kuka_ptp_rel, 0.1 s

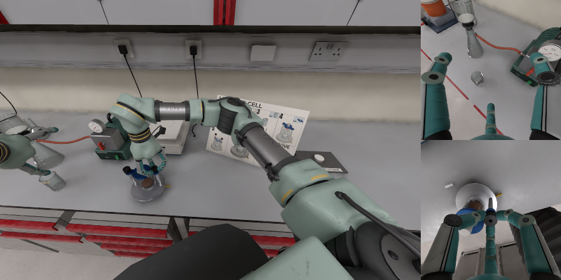R joints 90 9 -83 88 -131 120 25, 491 23 135, 0 0 -100, -97 -23 0, 20, tips 0 -18 146, 15 10 145, -15 8 145. L joints 93 60 -85 114 -164 91 -15, 626 354 240, 79 19 -58, 48 -78 41, 142, tips 0 82 147, 71 -41 147, -71 -41 147. Torso joints 406. Base. Head -24 40. Camera 105 -33 553, 70 -31 -65, -41 -91 0

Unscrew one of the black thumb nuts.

R: PTP_REL {A1 0.71, A2 0.00, A3 -1.25, A4 -0.12, A5 1.61, A6 -1.47, A7 -12.25}
R: GRIP(5.0)
R: SET_index({index_x 0.5, index_y -1.4, index_z 0.9})
R: SET_middle({middle_x 0.8, middle_y 0.9, middle_z -0.2})
L: PTP_REL {A1 -0.15, A2 0.03, A3 -0.03, A4 0.04, A5 -0.12, A6 -0.10, A7 0.14}
SET_torso({t1 1.2})
